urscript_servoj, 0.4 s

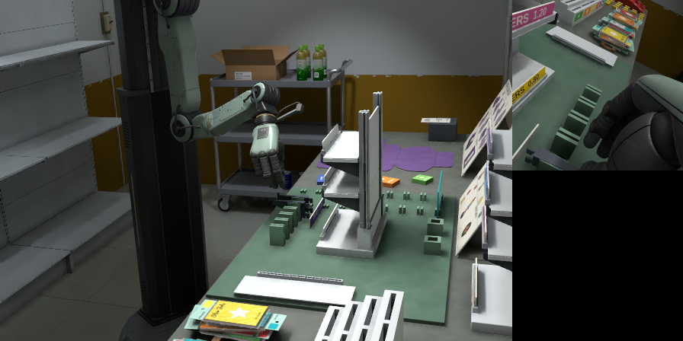R joints -17 -4 122 -31 -92 67, 523 42 128, 18 14 -97, 60 -80 0, 14, tips 19 40 148, 31 73 150, 8 72 150, -13 48 80. Torso joints 717. Base. Camera 1916 -996 705, -79 54 -30, 58 81 -5
servoj([-0.3037, -0.0710, 2.1253, -0.5325, -1.6081, 1.1659])
rq_move(224)
set_thumb([0.019, 0.040, 0.148])
set_index([0.031, 0.073, 0.150])
set_middle([0.008, 0.072, 0.150])
set_ring([-0.013, 0.048, 0.080])
set_torso([0.717])
set_base([0.000, 0.000, 0.0000])

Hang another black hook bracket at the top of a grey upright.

servoj([-0.3050, -0.0931, 2.0756, -0.5354, -1.5491, 1.2080])
set_thumb([0.020, 0.039, 0.148])
set_base([0.000, 0.000, 0.0006])
